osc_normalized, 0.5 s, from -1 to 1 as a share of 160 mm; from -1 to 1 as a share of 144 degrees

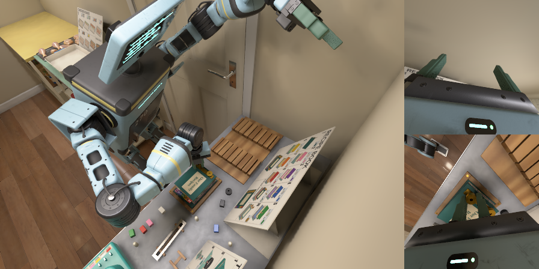R 418 -115 65, -1 0 -100, 78 62 -1, 22. L 734 3 586, 77 -54 -34, -32 -78 54, 110. Base. Camera 711 -472 811, -36 53 -77, 89 44 -12

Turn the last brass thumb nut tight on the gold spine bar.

[-0.004, -0.007, -0.001, 0.000, 0.000, -0.413, 0.99, 0.000, 0.000, 0.000, 0.000, 0.000, 0.000, -1.00, 0.000, 0.000, 0.000]
